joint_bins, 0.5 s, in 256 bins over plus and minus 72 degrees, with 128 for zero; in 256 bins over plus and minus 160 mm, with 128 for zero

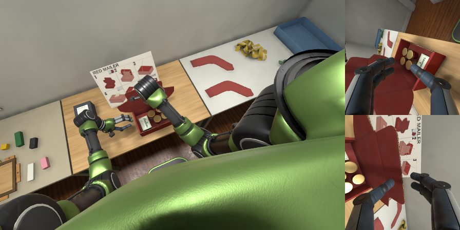R joints -26 2 116 -6 -107 24, 550 -56 349, 79 0 -61, 61 0 79, 34, tips 0 -26 145, 12 25 147, -12 25 147. L joints 6 5 83 22 -101 -87, 460 97 199, -4 -89 -45, -26 44 -86, 32, tips 0 25 146, 12 -24 147, -12 -24 147. Torso joints 843. Base. Camera 87 -22 1024, 35 -15 -92, -39 -92 0

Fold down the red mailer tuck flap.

128 128 128 128 128 128 69 128 128 128 128 128 128 128 128 128 138 130 121 139 122 153 66 128 128 128 128 128 128 128 128 128 128 128 128 128
